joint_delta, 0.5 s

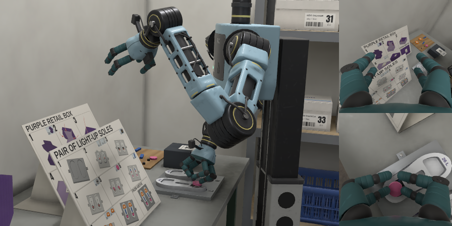R joints -37 19 -51 124 -26 -56 107, 188 13 44, 40 33 -86, 63 -78 0, 8, tips 18 -13 107, 19 11 106, -19 18 109, -19 -18 109. L joints 18 47 17 134 94 -90 78, 411 199 454, 44 -69 -57, -85 -53 0, 85, tips 19 51 131, 19 -51 131, -19 -51 131, -19 51 131. Torso joints 835. Base. Camera 383 1582 592, -7 -98 -19, -100 6 3

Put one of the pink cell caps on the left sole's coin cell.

R499506505495503510503499t500500500i500500500m500494496r500506496 L500500500500500500500501t500500500i500500500m500500500r500500500 B500500500
